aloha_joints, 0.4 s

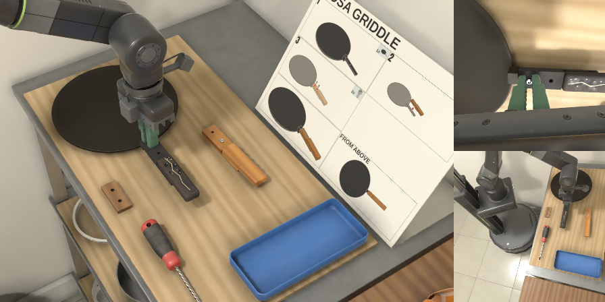R joints 27 38 83 0 58 -8, 485 -289 61, 0 0 -100, -32 -95 0, 8. Torso joints 418. Camera -215 -880 996, 58 35 -73, 52 -86 0
[0.469, 0.670, 1.451, 0.000, 1.018, -0.142, 0.07, 0.418]

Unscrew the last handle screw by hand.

[0.470, 0.673, 1.448, 0.004, 1.021, -1.047, 0.00, 0.417]
